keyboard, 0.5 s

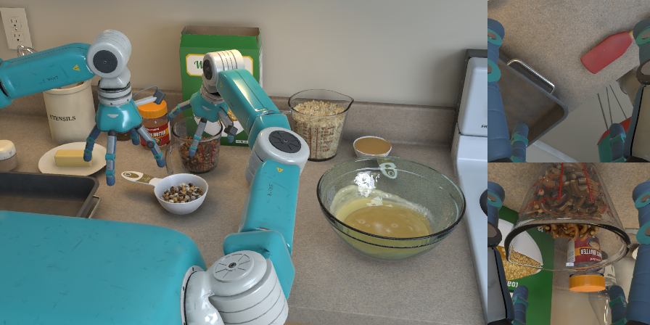R -111 697 1275, -28 87 41, -93 -36 11, 126, tips 0 -73 123, 72 0 123, 0 72 123, -72 0 123. L -240 627 1026, 0 100 0, 99 0 -17, 126, tips 0 73 123, 73 0 123, 0 -73 123, -73 0 123. Camera 811, -1 53 85, 100 2 0

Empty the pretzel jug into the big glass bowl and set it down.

R> a11 f32 w16 x13 thumb 0 12 0 index -12 0 0 middle 0 -12 0 ring 12 0 0
